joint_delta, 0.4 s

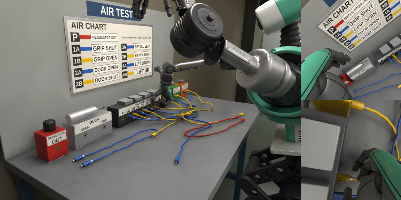R joints 103 21 -100 67 -91 77 -18, 656 -60 50, 38 55 -75, -23 -72 -65, 21, tips 17 22 107, 17 73 108, 6 43 73, -10 41 64, -21 39 59. L joints 133 46 -61 85 84 -115 37, 470 239 487, 0 0 -100, -100 0 0, 96, tips 15 12 123, 21 -106 124, 4 -106 125, -13 -107 122, -28 -104 102. Torso joints 197. Base. Camera 35 911 404, 54 -80 -27, -83 -56 0

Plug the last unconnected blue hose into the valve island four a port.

R568563480691497568594499t500500499i500498500m500500500r500500502l500500501 L499501500501500501500500 B500500500
